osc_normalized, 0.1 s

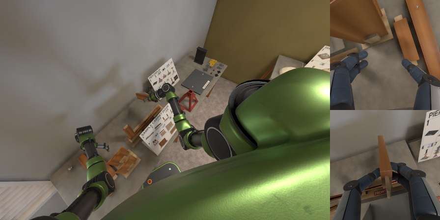R 653 -181 306, 62 23 -75, 24 -97 -9, 12, tips 0 -14 144, 12 15 146, -12 15 146. L 463 295 164, -34 -23 -91, -2 97 -24, 74, tips 0 46 146, 12 -45 147, -12 -45 147. Base. Camera 94 -33 1047, 45 -25 -86, -48 -88 0

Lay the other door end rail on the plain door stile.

[0.013, -0.048, -0.005, 0.044, 0.150, -0.154, 0.99, 0.000, 0.000, 0.000, 0.000, 0.000, 0.000, 0.000, 0.000, 0.000, -0.079, 0.050, -0.109, 0.070, -0.012, 0.118, -0.18, 0.000, 0.000, 0.000, 0.000, 0.000, 0.000, 0.000, 0.000, 0.000, 0.000, 0.000, 0.000]
